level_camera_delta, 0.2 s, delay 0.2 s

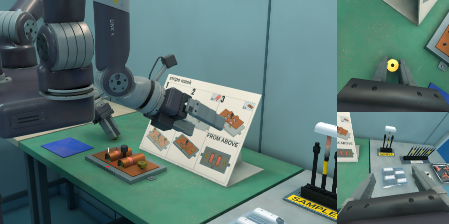R 74 294 858, 79 53 31, 55 -39 -74, 94. L -210 573 1566, 53 83 -19, -34 1 -94, 29. Base. Camera 595, 0 29 96, 100 0 0

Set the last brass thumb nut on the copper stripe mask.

R500500500 L501495500500500500471 B500500500
